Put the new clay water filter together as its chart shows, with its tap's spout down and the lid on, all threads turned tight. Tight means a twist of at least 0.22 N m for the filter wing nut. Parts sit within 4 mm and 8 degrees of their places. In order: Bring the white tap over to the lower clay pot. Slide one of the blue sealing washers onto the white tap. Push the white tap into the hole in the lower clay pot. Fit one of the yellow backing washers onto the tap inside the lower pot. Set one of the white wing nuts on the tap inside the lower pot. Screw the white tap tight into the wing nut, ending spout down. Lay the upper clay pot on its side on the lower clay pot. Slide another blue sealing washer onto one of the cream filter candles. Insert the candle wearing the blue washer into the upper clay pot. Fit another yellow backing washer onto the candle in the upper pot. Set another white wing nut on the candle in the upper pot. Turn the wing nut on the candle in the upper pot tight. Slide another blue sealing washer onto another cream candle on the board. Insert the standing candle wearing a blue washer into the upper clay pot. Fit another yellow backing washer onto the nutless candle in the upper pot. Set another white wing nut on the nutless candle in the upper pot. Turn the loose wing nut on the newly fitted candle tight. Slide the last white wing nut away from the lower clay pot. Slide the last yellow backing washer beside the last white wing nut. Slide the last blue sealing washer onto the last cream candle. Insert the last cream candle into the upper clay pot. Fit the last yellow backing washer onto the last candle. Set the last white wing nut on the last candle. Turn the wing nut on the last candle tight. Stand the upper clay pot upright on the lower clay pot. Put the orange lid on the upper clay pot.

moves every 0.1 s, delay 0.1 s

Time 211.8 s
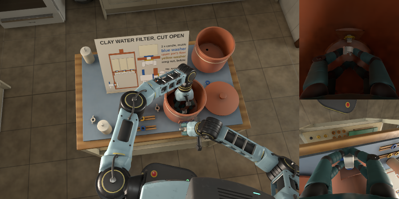C571 R545765301474595516404474495000t519495630i519508631m481518631r481482631e624718250 L542767328504589455401500490016t518514631i519482631m481496630r481507630e486690306

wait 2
R499499499501500494500i500497499
R498500499501500486500
R495500498503500472500
R493500498504500461500
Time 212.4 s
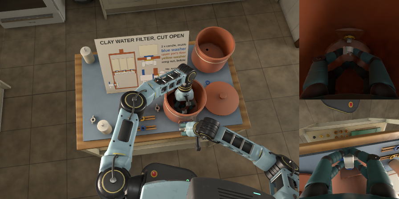C571 R545765301481597517402482495000t519495630i519508630m481518631r481482631e622718252 L542767328504589455401500490016t518514631i519482631m481496630r481507630e486690306

R492500498505500453500e434485547
R492499498505500451500e428473550
R494499499505500457500e436468543
R497498500505500468500e449472530
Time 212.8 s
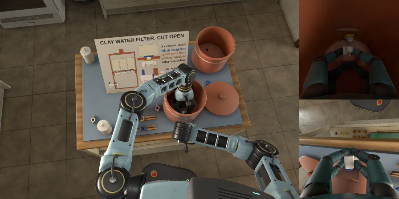C571 R544766300528594521405530495000t519495630i519508630m481518631r481482631e604715265 L542767328504589455401500490016t518514631i519482631m481496630r481507630e486690306

R499498501503500481500
R500498500502500491500
hold
hold
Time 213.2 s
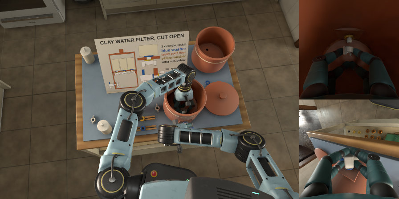C571 R544765301549584524414551496000t519495630i519508630m481518631r481482631e591708272 L542767328504589455401500490016t518514631i519482631m481496630r481507630e486690306

hold
hold
Ri500496499 L500500497499500500500
L500500495496500499500
L499501494492500499500
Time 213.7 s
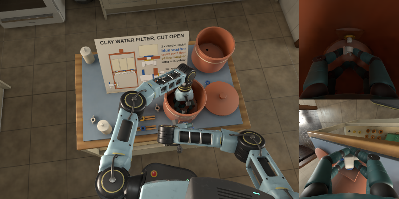C571 R544765301549584524414551496000t519495630i519508630m481518631r481482631e591708273 L542767328504589455401500490016t518514631i519482631m481496630r481507630e486690306

L499501493491500499500
L499501494493500499500
hold
L500500495
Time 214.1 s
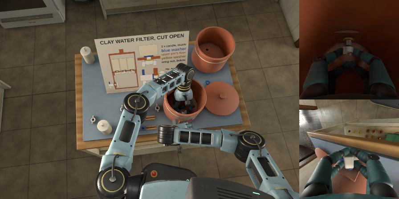C571 R544765301549584524414551496000t519495630i519508631m481518631r481482631e591708273 L542767326505585448401500490016t518514631i519482631m481496630r481507630e489692304

L500499494
L500499492
L500499492
L501499492
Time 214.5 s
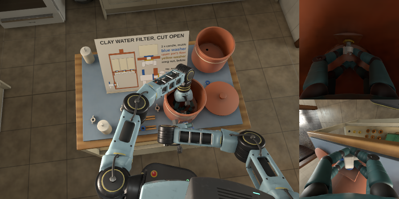C571 R544765301549584524414551496000t519495630i519508631m481518631r481482631e591708273 L542767325506585447401500490016t518514631i519482631m481496630r481507630e488692304

L501499492
L501499492e498497502
L501499492i499515495
hold
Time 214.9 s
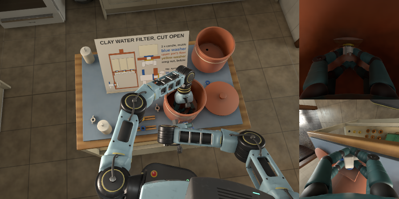C571 R544765301549584524414551496000t519495630i519508631m481518631r481482631e591708273 L542767323506585447401500490016t518514631i519482631m481496630r481507630e486692305

L500499499t501488495i499518493m500516491r500484492
Rt500510495i500484492m500482493r500519493 Li499520492m500517490r500483491
Rt500518489i500473482m500470484r500531484 Lt501488495i499520492
Rt500522486i500468477m500465479r500536479 Li499520492
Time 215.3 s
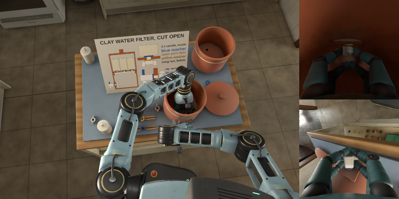C571 R544765301549584524414551496000t519495630i519507631m481517631r481482631e591708273 L542767322506585447401500489016t518514631i519482631m481496630r481507630e486691305

Rt500521487 Li499520492
hold
Lt500486494i499523490m500520488r500480489
Ri500468478 Lt500484493i499526488m500522486r500477487
R500499499500500502500 L500500498t500482491i499529485m500525483r500475484
R502499499499500513500t500516492i500475485m500473486r500528486 Lt500488495i499521491m500518490r500482490
R503499499497500526500t500515493i500477487m500475488r500526488 Lt500492497i499515495m500512494r500488494
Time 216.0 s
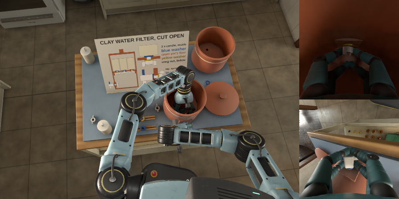C571 R544765301548584524414551496000t519497629i519506630m481517631r481483631e591708273 L542767323506585447401500490015t519513631i519482631m481496630r481506630e486691305

R505498499496500536500t500516492i500475485m500473487r500527487 Li499515494
R507497499496500541500t500518490i500472482m500470484r500531484 Li499516494
R507497499496500543500t500520488i500469479m500467481r500534481 L501499498i499516494
R506498500496500543500t500521487i500467477m500465480r500535480
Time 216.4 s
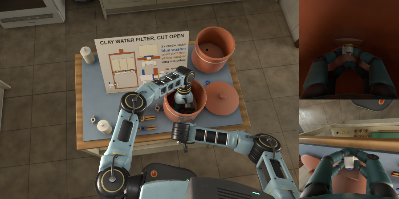C571 R544765301519596520402521495000t519497630i519507630m481517631r481483631e607709269 L542768322506584447401500490016t519514631i519481631m481496630r481507630e486691305

R506498500496500543500
R506499500496500541500
R505499500498500530500
R503499500499500518500
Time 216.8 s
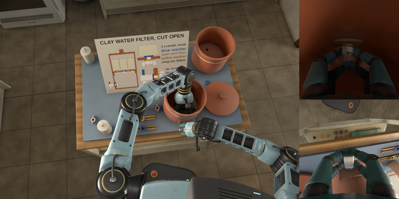C571 R545765301474595516403474495000t519497630i519506630m481516631r481483631e627711256 L542767322506585447401500490016t519514631i519481631m481496630r481507630e486691305

hold
hold
Rt500516491i500474484m500473486r500528486
Rt500515492i500476486m500475488r500526488
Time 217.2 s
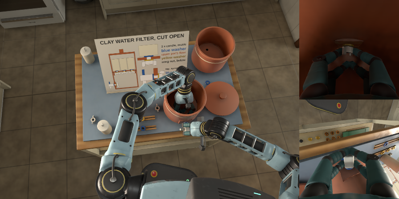C571 R545765301460590515409460495000t519497630i519506630m481517631r481483631e632711251 L542767322506585447401500490016t519514631i519481631m481496630r481507630e486691305

hold
L499499500
L499499501
hold
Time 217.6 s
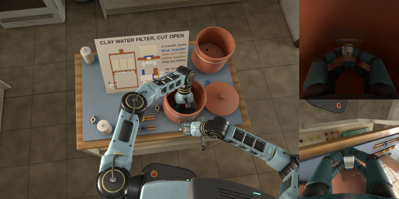C571 R546765301459590515409460495000t519497630i519507631m481517631r481483631e632711251 L542767323505585447401500490016t519514631i519481631m481496630r481507630e486691305

Rt500517490i500473483m500471485r500529485
Rt500515492i500476486m500474488r500526488
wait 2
Rt500512493i500479488m500477489r500523489 Lt500490497i499518493m500514493r500486493
Rt500500498i500493495m500488495r500512495 Lt500488495i499521491m500517490r500483491
Rt500486501i500510500m500501499r500499499 Lt500486494i499524489m500520488r500480489
Rt500483501i500516501m500506500r500494500 Lt500484493i499527487m500523486r500477487
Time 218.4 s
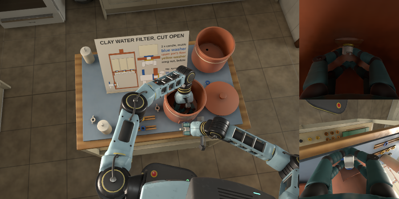C571 R545765301459590515409460495000t519496630i519507630m481517631r481483631e632711251 L542767323505585447401500490016t519514631i519482631m481496630r481507630e486691305

Rt500485501m500506500r500494500 Lt500483492i499530485m500525484r500475484
Ri500510501r500495501 Lt500484493i499528486m500523485r500477486
Rm500502500r500498500 Lt500490496i499518492m500515492r500485492
Lt500492497i499516494m500512494r500488494
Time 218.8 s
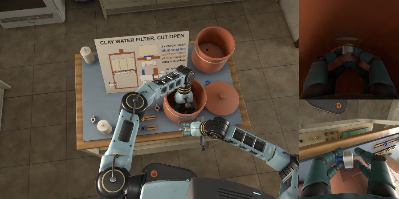C571 R545765301459590515409460496027t519478631i519521631m481523631r481477631e632711251 L542767323506585447401500490015t519513631i519482631m481496630r481506630e486691305

Rr500501500e503492507
R499499499m500499500e506479517
Re509468525
Re508461529
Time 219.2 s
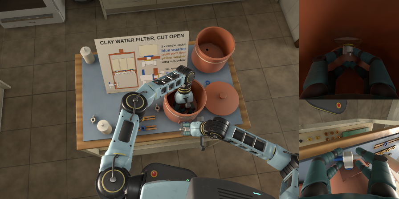C571 R545765301459590515409460495030t519477631i519523631m481524631r481477631e633709253 L542767323506585447401500490016t519514631i519482631m481496630r481507630e486691305

Re506457530
Re502455530
Re499455528
R502496499e499462521
